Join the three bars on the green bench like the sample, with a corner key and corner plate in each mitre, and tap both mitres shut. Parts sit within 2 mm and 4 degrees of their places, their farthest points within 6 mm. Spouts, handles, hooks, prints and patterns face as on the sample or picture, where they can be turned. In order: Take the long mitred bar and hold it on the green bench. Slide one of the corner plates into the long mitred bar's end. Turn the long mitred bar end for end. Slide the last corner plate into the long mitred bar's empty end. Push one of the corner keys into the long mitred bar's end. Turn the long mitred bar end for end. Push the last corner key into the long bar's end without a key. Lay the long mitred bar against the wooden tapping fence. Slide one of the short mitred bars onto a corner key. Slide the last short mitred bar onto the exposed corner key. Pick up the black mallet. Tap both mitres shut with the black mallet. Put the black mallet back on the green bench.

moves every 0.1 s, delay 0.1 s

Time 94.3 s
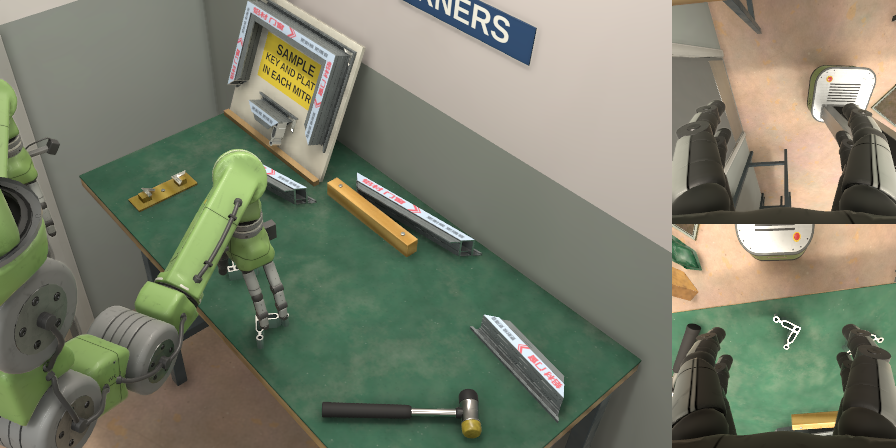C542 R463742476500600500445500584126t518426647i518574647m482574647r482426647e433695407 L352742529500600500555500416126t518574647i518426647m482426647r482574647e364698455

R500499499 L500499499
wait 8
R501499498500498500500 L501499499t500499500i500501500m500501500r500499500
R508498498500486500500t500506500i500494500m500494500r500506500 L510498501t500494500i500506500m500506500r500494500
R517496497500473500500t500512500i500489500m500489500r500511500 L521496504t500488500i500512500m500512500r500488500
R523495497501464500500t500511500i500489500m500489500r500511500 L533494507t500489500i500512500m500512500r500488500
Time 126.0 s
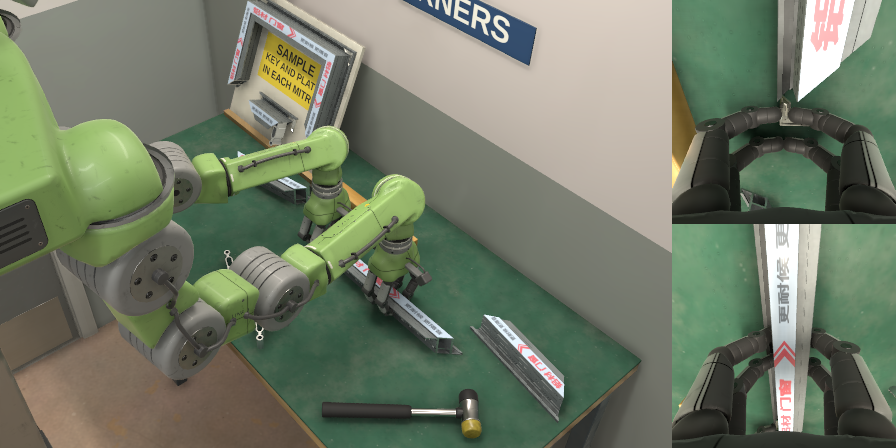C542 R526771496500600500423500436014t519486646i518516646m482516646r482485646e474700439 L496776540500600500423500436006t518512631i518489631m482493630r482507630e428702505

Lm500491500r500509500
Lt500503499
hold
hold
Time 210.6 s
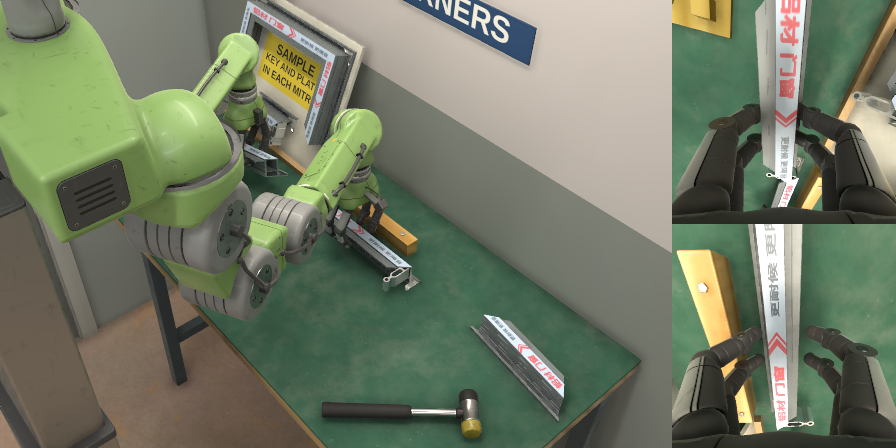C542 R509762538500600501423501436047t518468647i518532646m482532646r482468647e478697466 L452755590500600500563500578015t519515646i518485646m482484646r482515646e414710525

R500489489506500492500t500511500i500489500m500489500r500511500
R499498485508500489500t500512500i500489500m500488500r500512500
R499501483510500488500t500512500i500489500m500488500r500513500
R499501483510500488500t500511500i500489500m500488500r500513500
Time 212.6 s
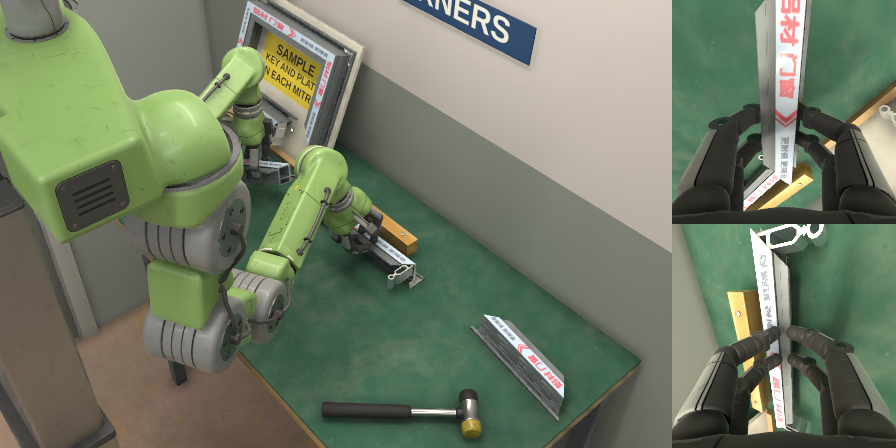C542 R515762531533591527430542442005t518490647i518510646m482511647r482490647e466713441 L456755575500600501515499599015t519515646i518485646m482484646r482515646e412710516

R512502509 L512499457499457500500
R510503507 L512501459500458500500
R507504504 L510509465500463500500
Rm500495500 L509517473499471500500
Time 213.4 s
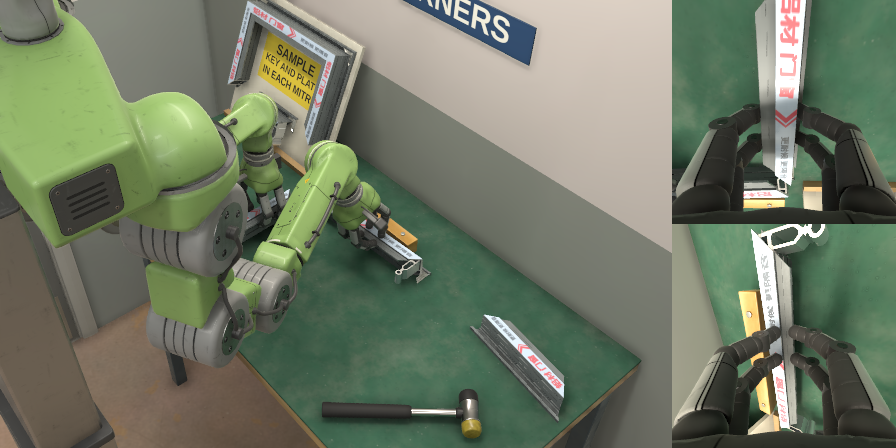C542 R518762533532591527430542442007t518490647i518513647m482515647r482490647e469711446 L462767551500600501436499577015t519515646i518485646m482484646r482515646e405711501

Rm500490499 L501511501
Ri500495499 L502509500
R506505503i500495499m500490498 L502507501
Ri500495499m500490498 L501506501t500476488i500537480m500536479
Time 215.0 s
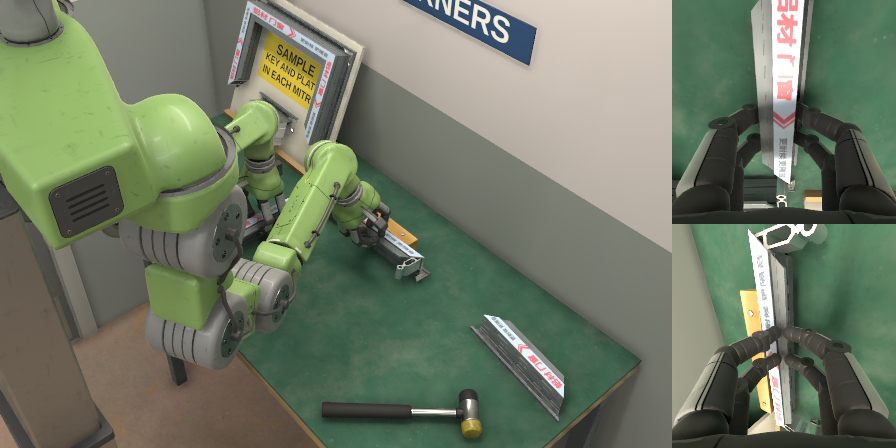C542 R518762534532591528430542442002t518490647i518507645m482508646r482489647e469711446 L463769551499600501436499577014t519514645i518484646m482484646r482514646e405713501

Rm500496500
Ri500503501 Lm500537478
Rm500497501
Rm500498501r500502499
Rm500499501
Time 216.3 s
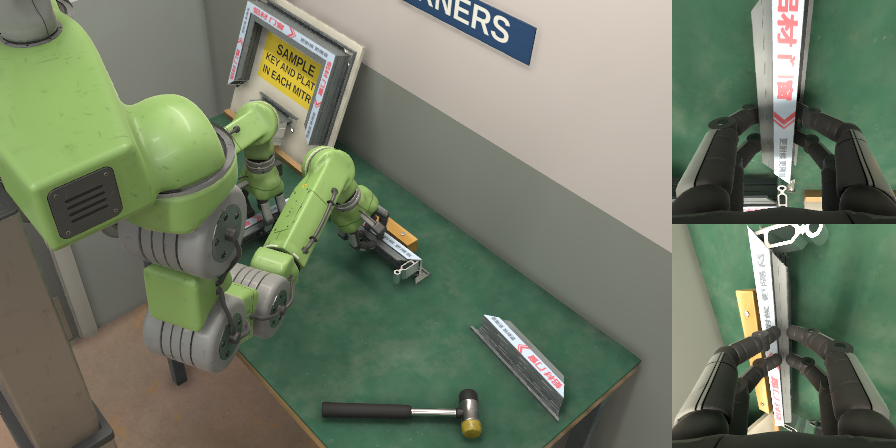C542 R517763533533590530431544443005t518489647i518511647m482509646r482490646e469712444 L462769551499600501436499577014t519514645i518484646m482484646r482514646e405713501

Ri500499499m500500501 L505504502500499499500
L508503502500497499500
L509503504
R503516500t501500500m500501502r500500502 L508503506
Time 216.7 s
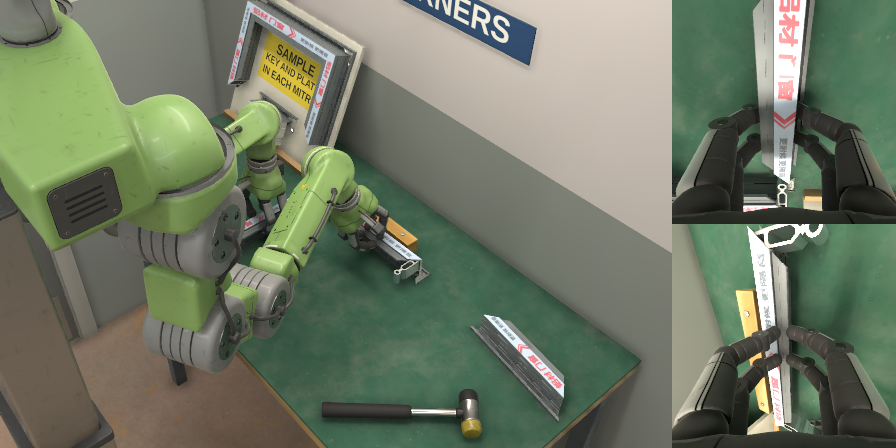C542 R517763533533590530431544443005t518489647i518511646m482510646r482490646e468712444 L464769551499600501434499575014t519514645i518484646m482484646r482514646e407712502

R503511500 L507503506
R504507500 L506503504
R504505501m500501501 L505503503
R503504500t499500500r500499502
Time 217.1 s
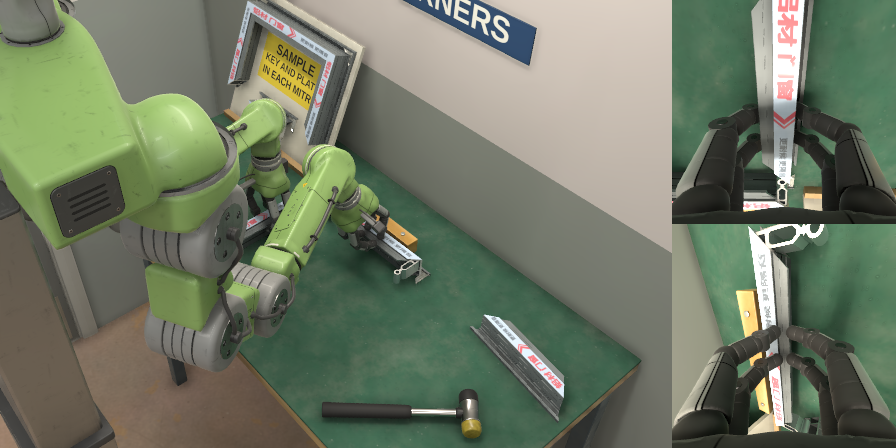C542 R517763533532590529430543443005t519489647i518510646m482510647r482491646e469712444 L466769553499600501434499575014t519514645i518484646m482484646r482514646e408712503

R503504500r500498502 Lt500477488i500537479m500537477r500465479
R503503500i500499500
Ri500499501r500497501 L501503501
R503502500m500499500 L502503501
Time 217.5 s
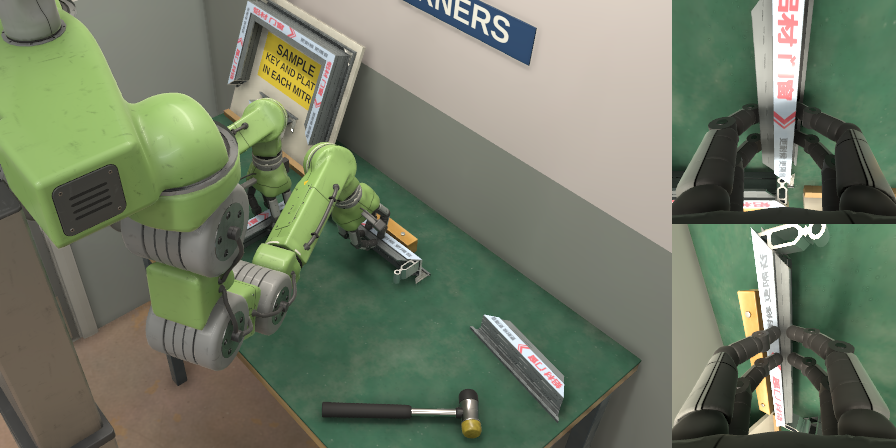C542 R518762533532590528430543442005t518489647i518511646m482511647r482490648e469711445 L466769553499600501434499575014t519514645i518484646m482484646r482514646e408712504

Rr500498500
R502501500r500500499
R502501500i500499500m500498499 L502503500
R502500500r500501499 L502503501
L503503501
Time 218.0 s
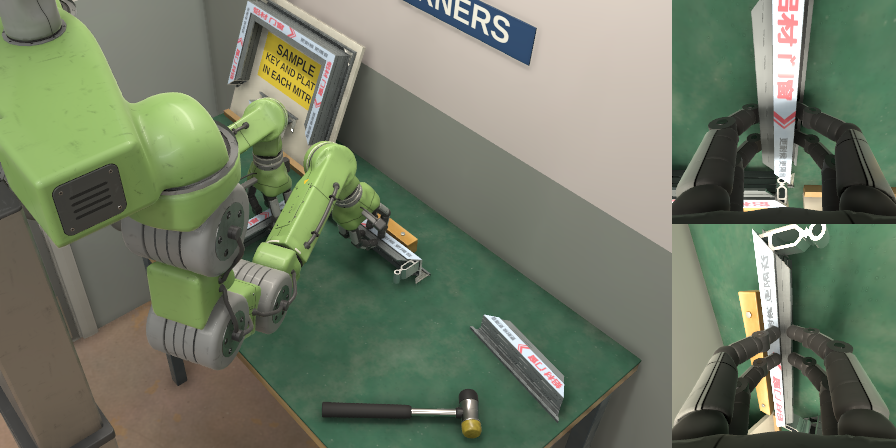C542 R518762533532591527430542442006t518489647i518511647m482512647r482489647e469711445 L466769553499600501434499575014t519515645i518484646m482484646r482514646e408712504

Ri500499499m500498499 L504503502
hold
Ri500498499m500498499
Rm500498499
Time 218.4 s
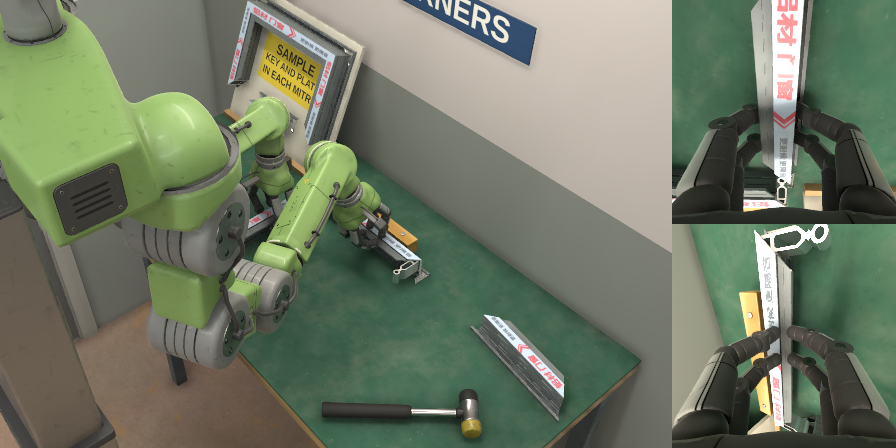C542 R518762533533591527430542442006t518489647i518511647m482511647r482490647e469711445 L467769554499600501434499575014t519514645i518484646m482484646r482515646e409712505

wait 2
R501503500m500498499 L502502500t499477490
R501508500 L503502501
R502513500 L504503503
R502516501 L505503504
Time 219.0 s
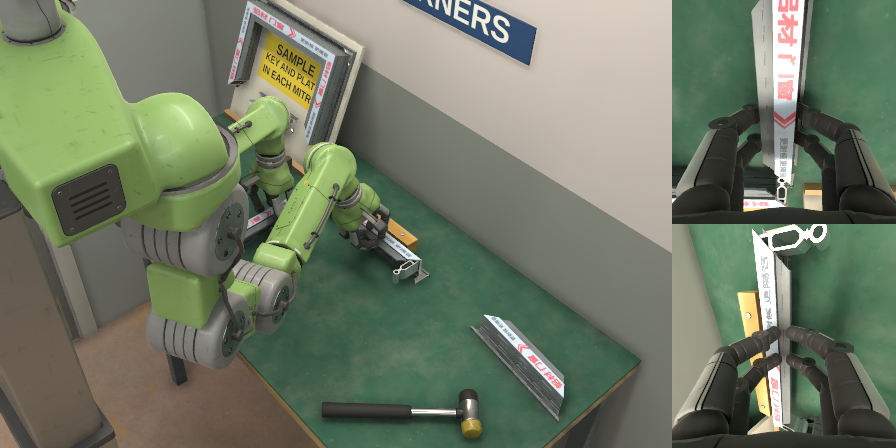C542 R518763533533590528430543443004t518489647i518509645m482509645r482489647e469711445 L467769554499600501434499575014t518515646i518484646m482484646r482515646e410712505

R503517501 L506503504
R503517501m500500501
Ri500501502m500501502r500502500
hold
Ri500502502m500502502r500503500
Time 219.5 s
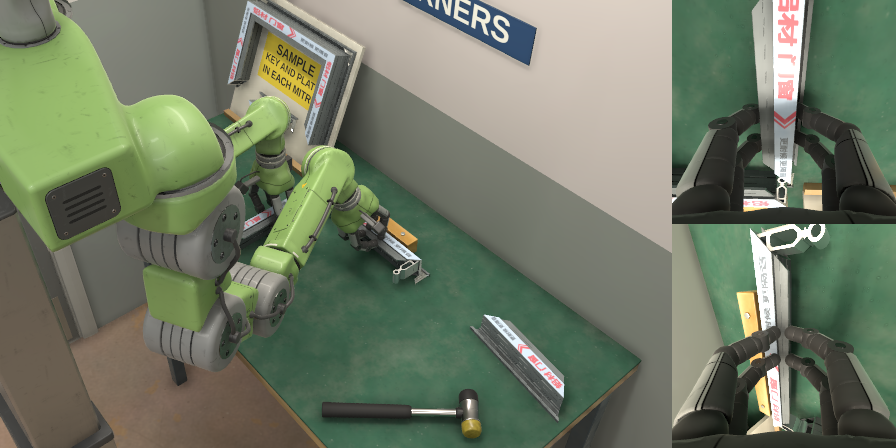C542 R518763533534590529431544443004t518489647i518509645m482508645r482488646e469712445 L468769555499600501434499575014t518515646i518485646m482484646r482515646e411712506

Rt501501500i500502502m500502502
Ri500503503m500503503
Rr500504501
Ri500503503 L506503504500501499500
Rm500501501r500504501 L508503506500502499500
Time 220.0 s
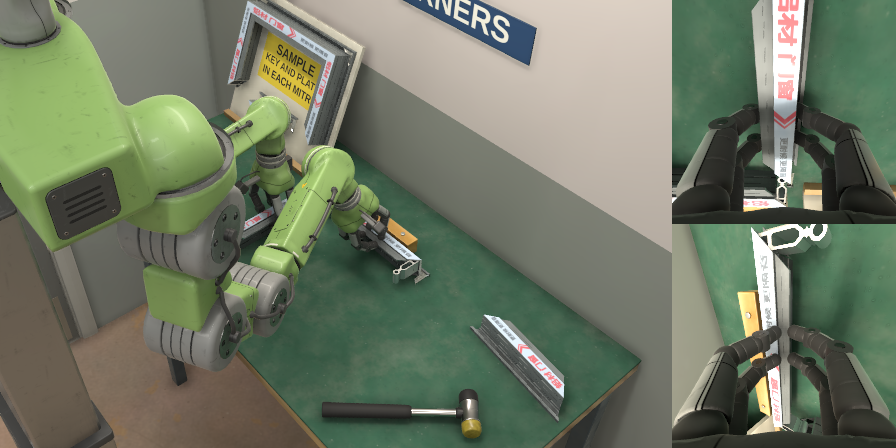C542 R518763533534589529431545443007t519491646i518513649m482513648r482489646e469712445 L468769555498600501434499575014t518515646i518485646m482484646r482515646e411712506

Ri500499499 L511503509500503499500
Ri500498498m500498499 L514502511500503498500t500475487m500535480r500464479
Rt500499500i500497498 L517502514500503498500
Rt500499500m500497498 L519502516500503497500
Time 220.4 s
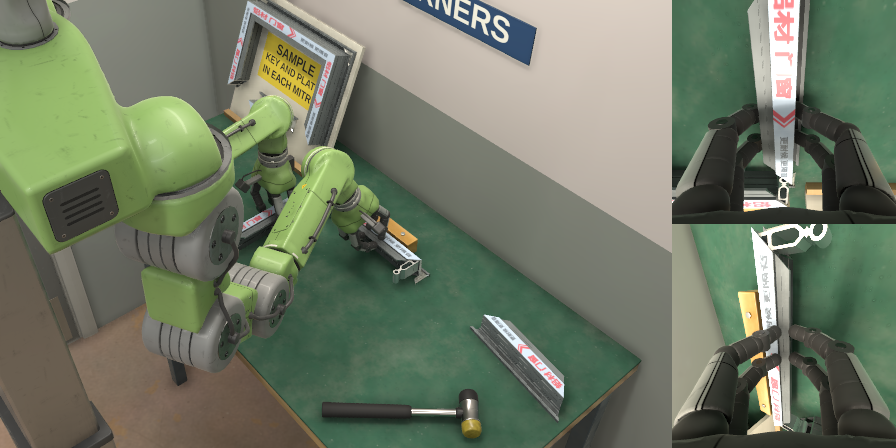C542 R518763533534589530431545444007t519490647i518513648m482513648r482489646e469712445 L468769556498600500436498577014t519514646i518484646m482485646r482515646e412711507

Ri500497499m500497498r500504501 L519502516500503497500
hold
Ri500496498m500496498
L511501508501501498500
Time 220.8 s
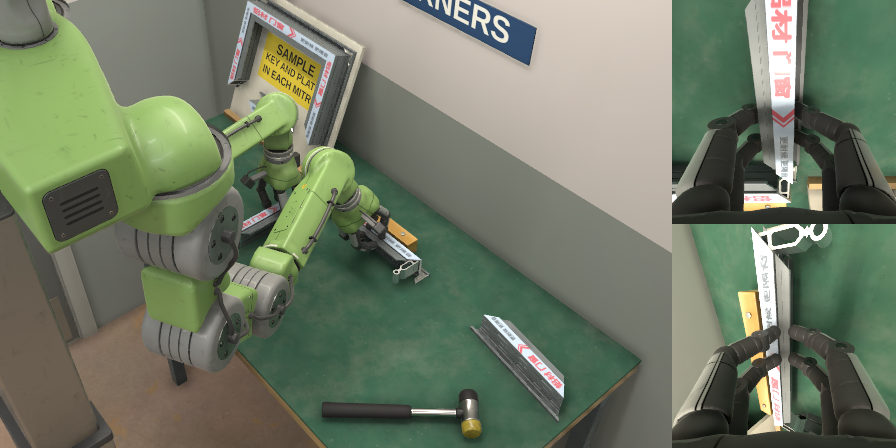C542 R518763533534589530431545444007t519489646i518513648m482512647r482489646e469712445 L471769558498600500438499578014t519514645i518484646m482485646r482515646e415711510

Ri500495498
Rm500496499
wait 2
Ri500495498
hold
L513501509500503498500
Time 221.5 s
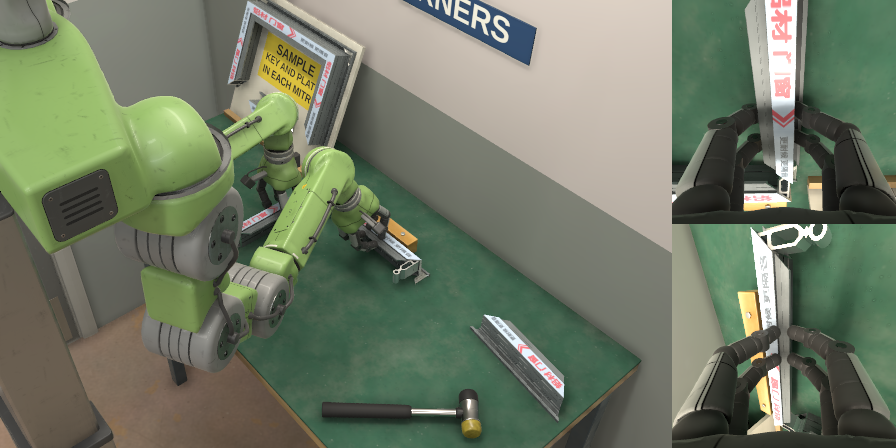C542 R518763533534589530431545444006t519489646i518511647m482511647r482489646e469712445 L471769558498600500438499579014t519514645i518484646m482485646r482515646e415711510

Ri500495499r500505502 L515500512500507498500
L516500513500508498500
Rm500496499
Rr500504501 L513500508
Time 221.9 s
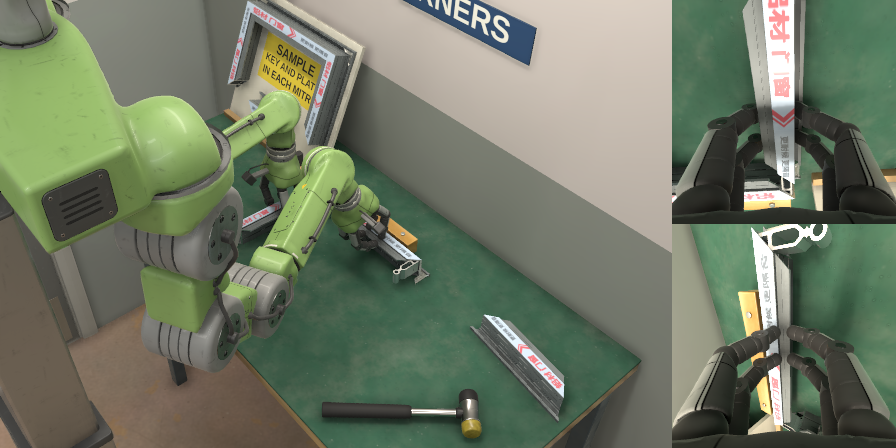C542 R518763533534589530431545444006t519489646i518511647m482511647r482490647e469712445 L472769560498600500444499583014t520514645i518484646m482486645r482516646e417710511

hold
Rr500504500
Rm500497499
hold
Rr500504500
hold
Rm500498499 L514500509
L518500511501500498500
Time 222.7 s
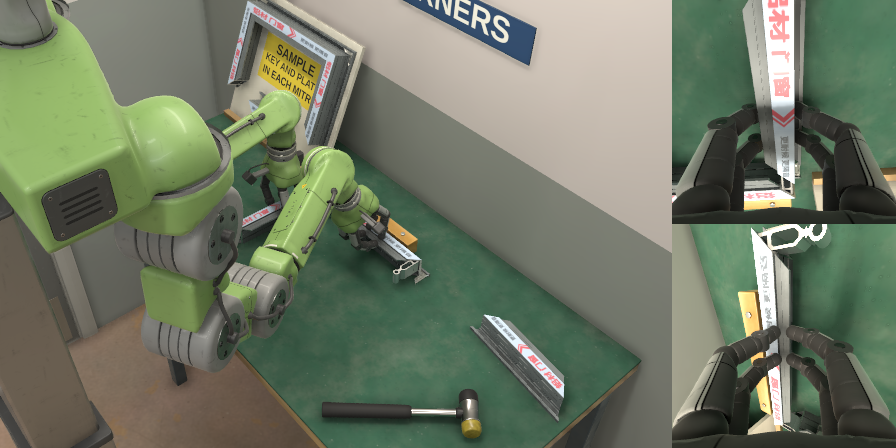C542 R518763533534589530431545444005t519489646i518510647m482510646r482489647e469712445 L472769560498600500444499583014t520514645i518484646m482486645r482516646e417710511

L521500513501499498500
Rm500498500r500504500 L522500514500499497500
L522500514500498497500
Rm500499500r500505499 L521500514
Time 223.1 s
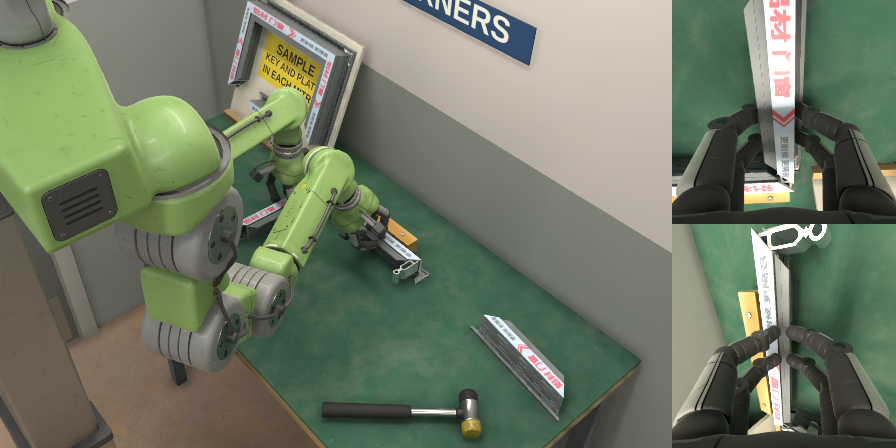C542 R518763533534589530431545444005t519489646i518510647m482510646r482489647e469712445 L476769563498600500442499581014t520514645i518484646m482486645r482516646e420709514

L519500512501499498500
hold
L513500508
hold
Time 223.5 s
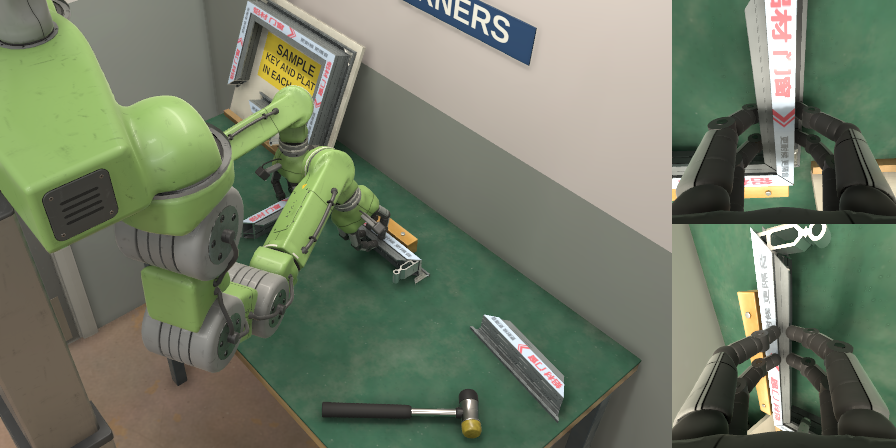C542 R518763533534589530431545444005t519489646i518510646m482510646r482488646e469712445 L478769564498600500440498580014t519514645i518484646m482486645r482516646e422708516

Ri500497499
Rm500500501r500506500
hold
hold
L512500508
Rr500507500 L512500509
Rm500501500
Ri500498499
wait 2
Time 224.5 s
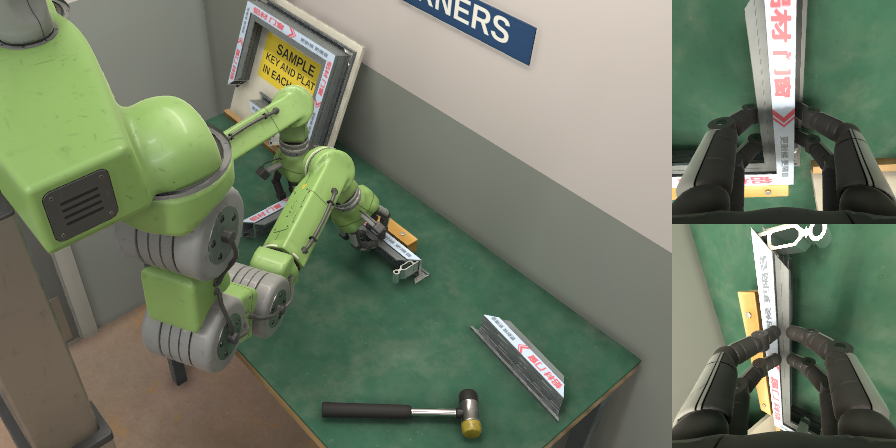C542 R518763533534589530431545444006t519489646i518511646m482511646r482489647e469712445 L478769564498600500440498580014t519514645i518484646m482485645r482516646e422708516

Rm500500501
hold
Ri500497500
Rt500499500i500498499m500502500r500504499
R500511499t500493500i500505500m500508500r500498500 L509499506
R497504497t500488500i500512500m500516500r500490500 L506499503
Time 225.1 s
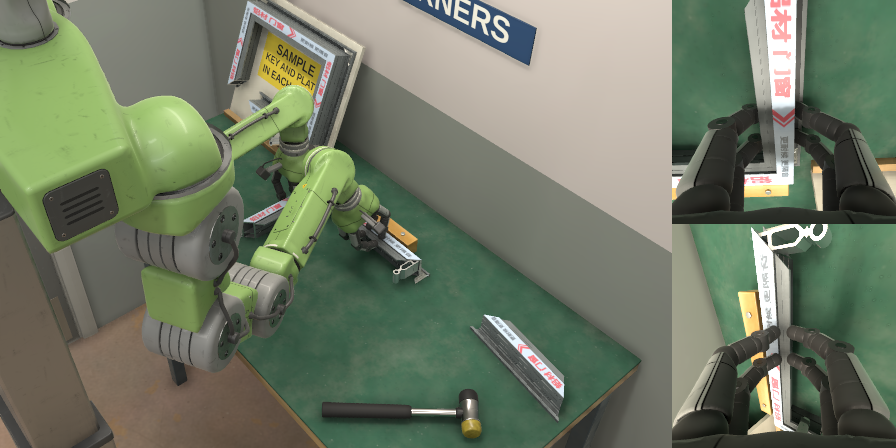C542 R518763533534589530431545444006t519489646i518511646m482511646r482489647e469712445 L478769564498600500440498580014t519514645i518484646m482485646r482516646e422708516

R496496496494500504500t500489500i500514500r500489500 L503498501500500498500
R497489497492500508500i500510500m500507500r500489499 L500498499t499478489i500535481m500531483r500466481
R498485498491500511500i500504500r500493500 L499498498t500490496i500517494m500515494r500483494
R497486497489500513500r500497500 Lt501500500i500500501m500501500r500500501
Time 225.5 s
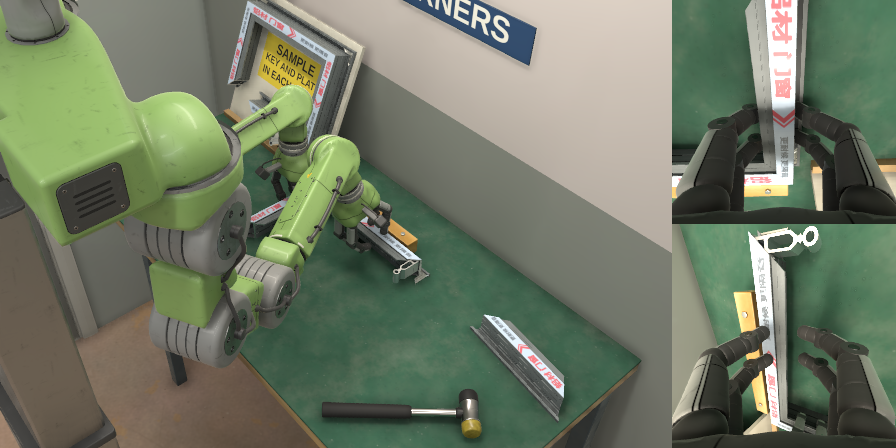C542 R517761532526594522427534440031t519477647i518524646m482525647r482477646e470710447 L478769564499600500440499580014t519514645i518484646m482485646r482516646e420709514

R497485497489500513500m500499500 Lt500501500i500499500m500499500r500501500
R498485497489501513500 Lt500501500i500499500m500499500r500501500
R501487495490504512500r500501500 L500499498t500501499i500499499m500499499r500501499
R504490492492507510500t500498500i500501500m500501500r500499500 L502498496t500503499i500497499m500497499r500503499
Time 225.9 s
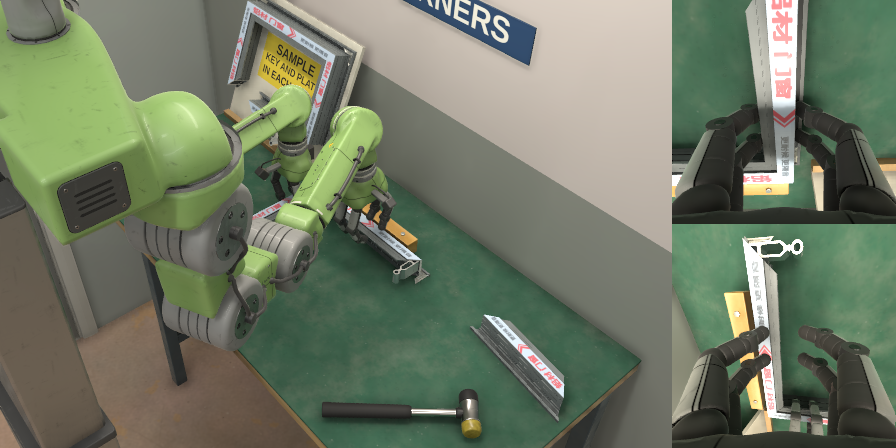C542 R515755531508599506422510438031t519476647i518524646m482524647r482475646e476701456 L478769564499600500440499580020t520517646i518481647m482483646r482519647e420709514

R508494489496511506500t500493500i500507500m500507500r500494500 L502496496t499511500i500490499m500489500r500510499
R511497486499515503500t500492500i500508500m500508500r500492500e508496498 L502493496t499517501i500486500m500485501r500515500
R512500484500517501500e506499494 L501485496t499513501i500489500m500488501r500512500e502497501
R513501484500518500500 L500475497t500505500r500506500
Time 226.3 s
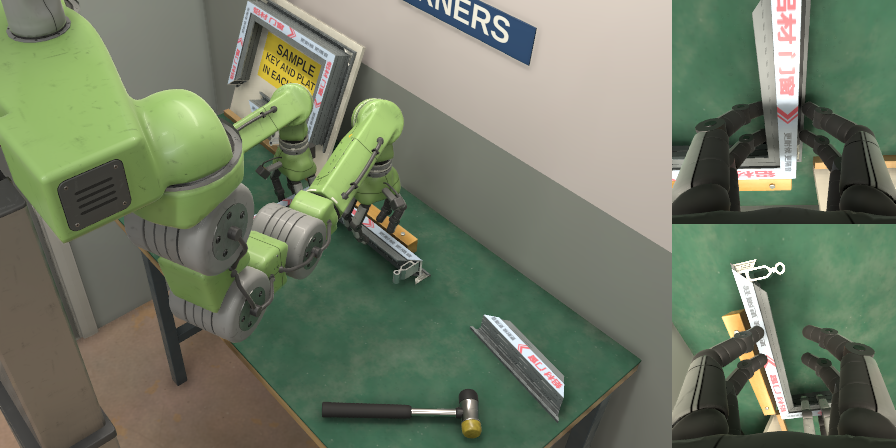C542 R519753526500600501412500453044t519470647i518530646m482530647r482470647e481696459 L479767563500600500440500580043t519530646i518471646m482472646r482530646e420708513

R513501485500518500500 L501472498501503500500i500498500r500501500
R513499486500517500500 L504474497502507501500t500499500i500501500m500501500
R512500486499517500500 L506483494502512502500t500494500i500507500m500507500r500494500
R513500486500517500500 L508491493503515503500t500489500i500512500m500512500r500488500
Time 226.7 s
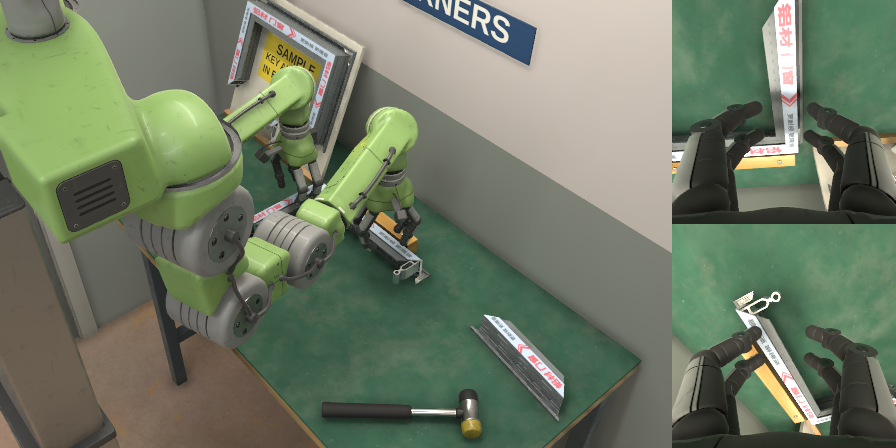C542 R525753520500600500402500481048t519468647i518532646m482532647r482468646e483698455 L481755562499600503449497586046t519531646i518469646m482470647r482532646e421705513

R513500485500517500500 L509497492504517503500t500489500i500511500m500512500
R513500485500517500500 L510499492505517502500t500489500i500511500m500512500r500489500
R512500485500518499500 L510499492505517501500t500489500i500511500m500511500r500489500
R512500485500518499500 L509499492505517501500t500490500i500510500m500505500r500489500
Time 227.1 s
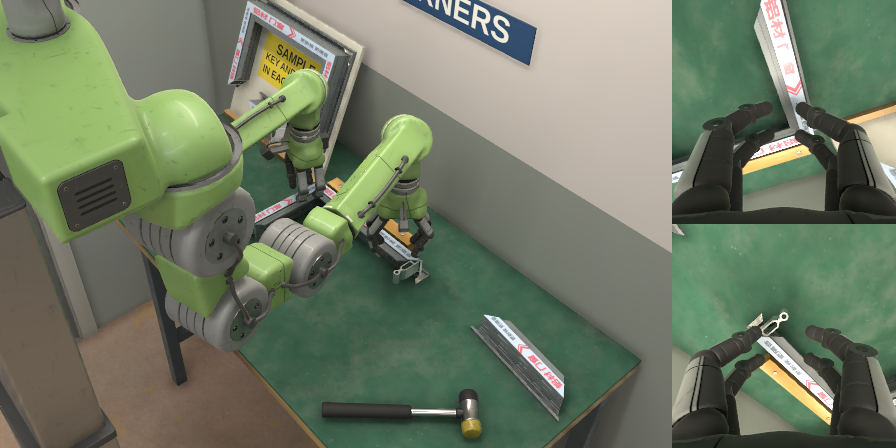C542 R530753514500600501400500503048t519468647i518532646m482532647r482468646e484699453 L484755559497600509469490595021t519518646i518481646m482483647r482520646e423706512

R512500486500517500500 L508499492505517501500t500496500i500505500m500505500r500495500
R513500486499517500500 L508500492505517501500i500501500m500502499r500498500
R513500486499517500500 L508500493504517500500t500494498i500509497m500512496r500491497
R512500486500517500500 L509499493504516500500t500498500i500501500m500502500r500498500
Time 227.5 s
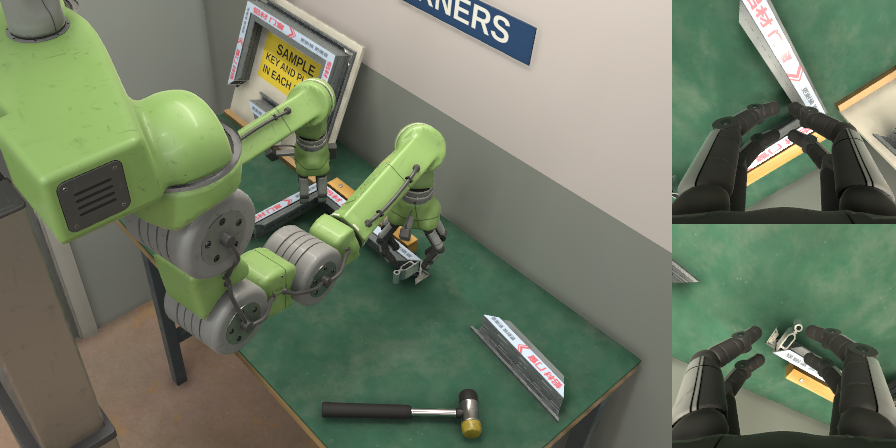C542 R537753508500600500405500532048t519468647i518532646m482532647r482468646e486700450 L489754556499598518497482598006t519511646i518489646m482490646r482511646e423708508

R512500486500517500500 L509500492505516500500t500495498i500508497m500507497r500492497
R512500485500517500500 L509500492505517499500t500502501i500497501m500496501r500502501
R512499485500517500500 L508500492505517499500m500497501r500502501
R512500485500517500500 L508499493505517498500
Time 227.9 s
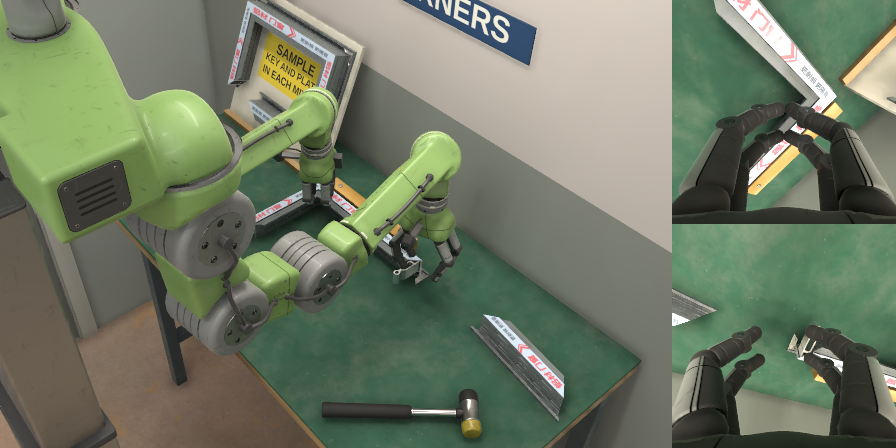C542 R542753502500600500415500553048t519468647i518532646m482532647r482468646e488701448 L493755554504597523518476595001t519509646i518492645m482492645r482508645e422710506

R512500486500517500500 L507500493505517498500m500498501
R512500487500517500500 L508500493505517498500
R513499486500517499500 L508500493504517498500
R513500486500518499500 L508499493504517498500
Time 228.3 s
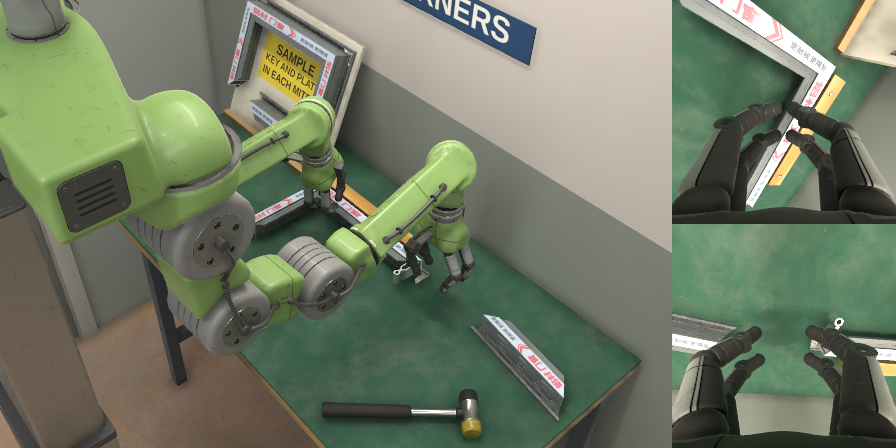C542 R548754496500600500434500575048t519468647i518532646m482532647r482468646e490702445 L497754551514595528544468584005t519510646i518490646m482490646r482510646e419714503

R512500486500518500500 L508499493504517497500
R512499486500517500500 L508500493504517497500
R512500485499517500500 L508501493504516496500
R512500486500517500500 L508501493503516496500
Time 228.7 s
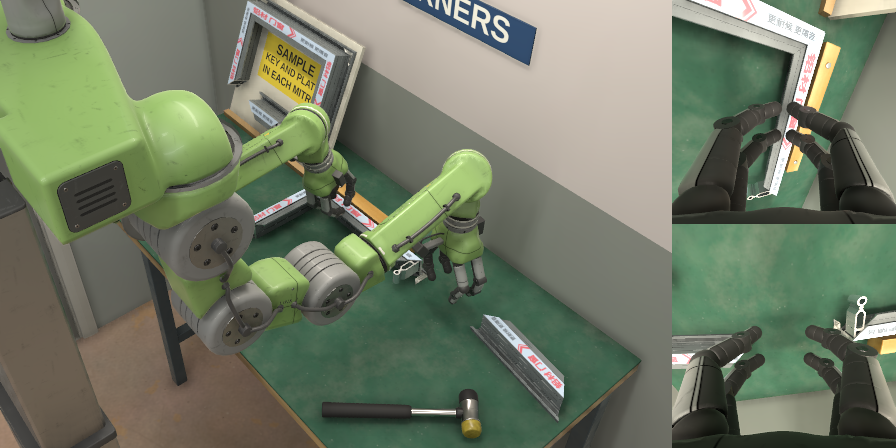C542 R553754491500600500453500588048t519468647i518532646m482532647r482468646e492703444 L501754548524593529560462571005t519510646i518490646m482490646r482510646e417715502

R512499486500517500500 L505506494502514497500
R512499486500517499500 L503511496502510498500
R513500486500517499500 L501511498
R512500486500517500500
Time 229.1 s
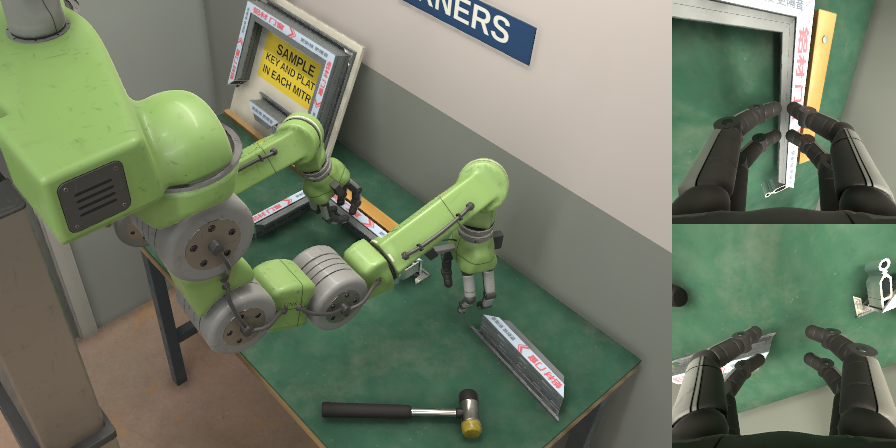C542 R559754485500600500477500597048t519468647i518532646m482532647r482468646e495703442 L504758546532591527570458558005t519510646i518490646m482490646r482510646e414718500

R512499486500517500500 L500500500500500499500
R512499486500517500500
R512500486500517500500
R512499486500518500500
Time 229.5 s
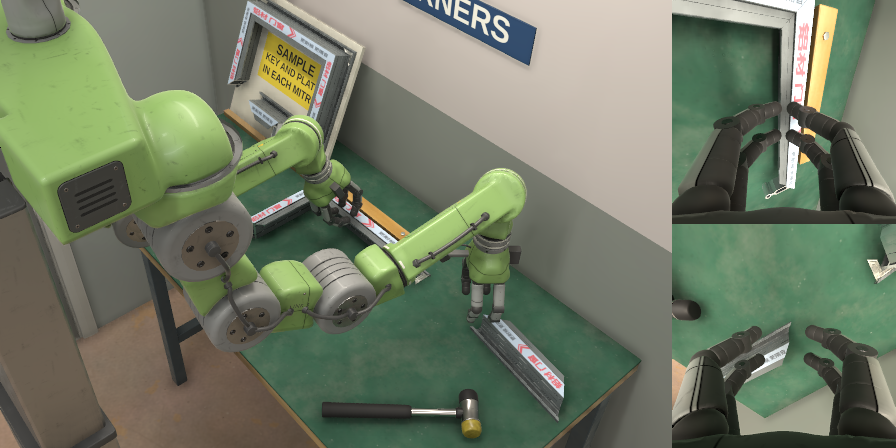C542 R564754479500600500502500600048t519468647i518532646m482532647r482468646e498703440 L504758546533590527570457557005t519510646i518490646m482490646r482510646e413718500

R512500486499517500500
R512499486499517499500
R508500490500512499500
hold
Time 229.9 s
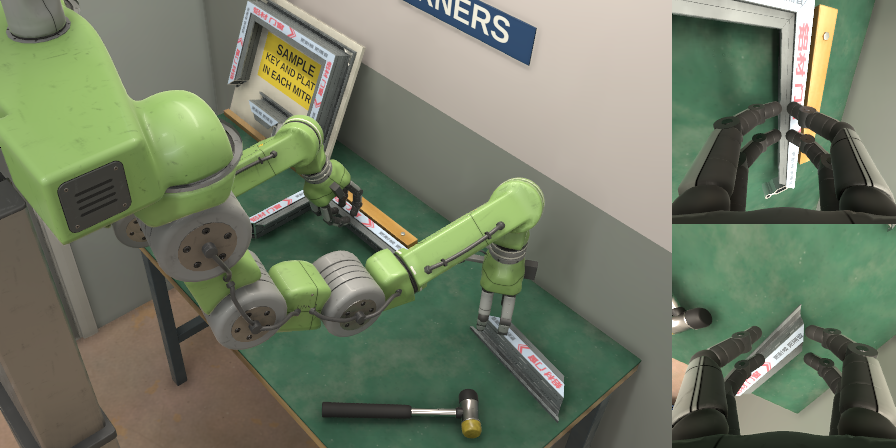C542 R570754473500600500528500596048t519468647i518532646m482532647r482468646e502703438 L504758546533590527570457558005t519510646i518490646m482490646r482510646e413718500

R499499499500501500500
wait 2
R499499500
R499499500 L498500500
R498499501 L498500501
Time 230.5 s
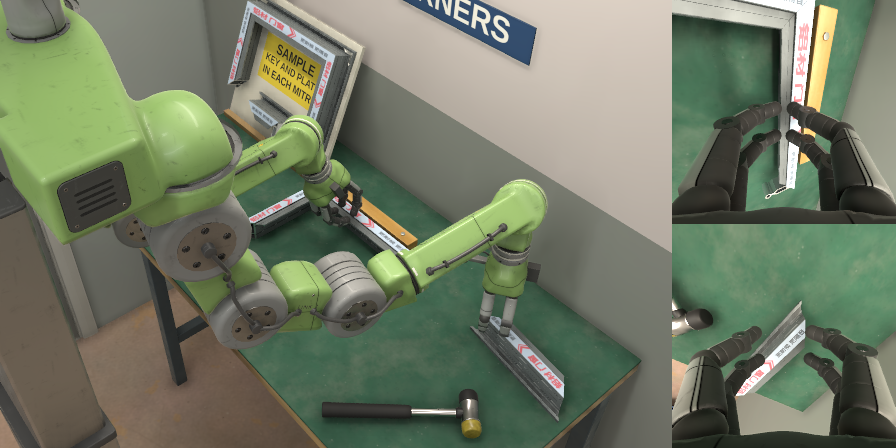C542 R570754473500600500529500596048t519468647i518532646m482532647r482468646e502703438 L504758546533590527570457558005t519510646i518490646m482490646r482510646e413718500

hold
hold
hold
R504499494500507500500
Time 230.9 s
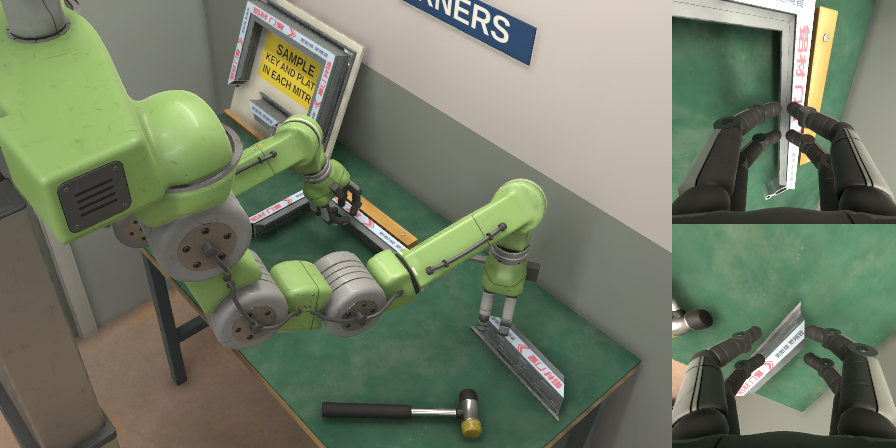C542 R570754473500600500529500596048t519468647i518532646m482532647r482468646e502703439 L504759547533590527570457558005t519510646i518490646m482490646r482510646e413718500

R510499488500514500500
R513500486500517500500
R513500486500518500500
R512499486500518500500
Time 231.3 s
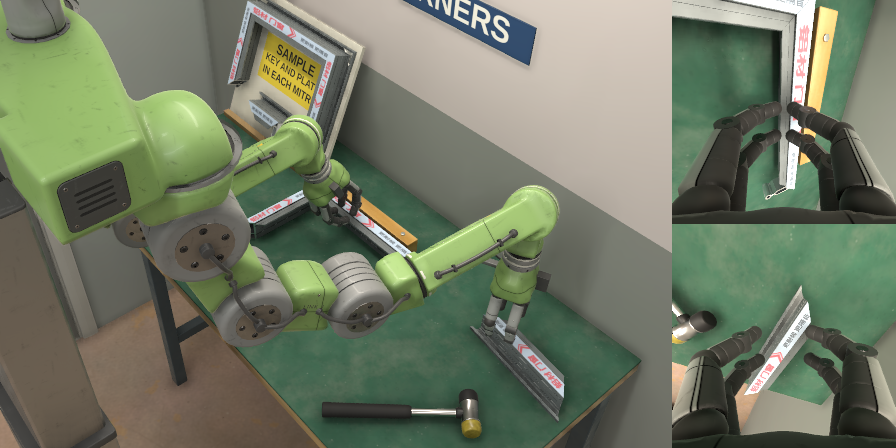C542 R575755468499600500548501588048t519468647i518532646m482532647r482468646e505703437 L504759547533590527570457558005t519510646i518490646m482490646r482510646e413718500

R511499486500517499500
R511499487500517499500
R511499487500517500500
R512499486500517500500
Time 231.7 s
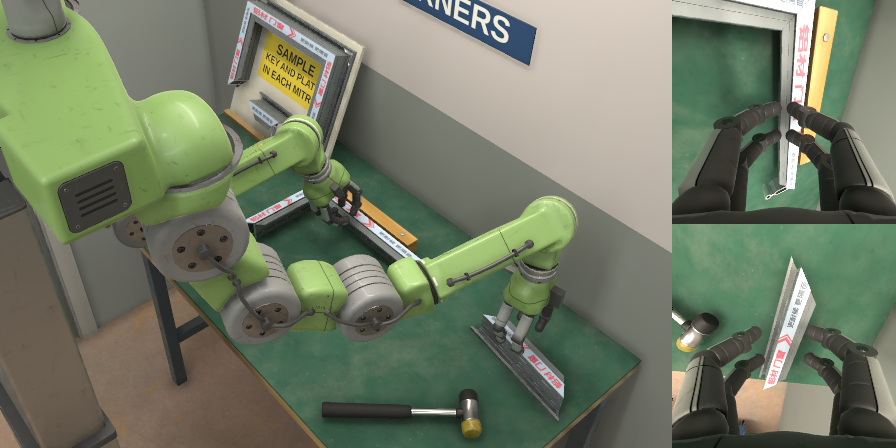C542 R580755463500600500569500572048t519468647i518532646m482532647r482468646e508702436 L504759546533590527570457558005t519510646i518490646m482490646r482510646e413718500

R512500486500517500500
R511499487500515499500
R508499490500512499500
R504499494500508500500
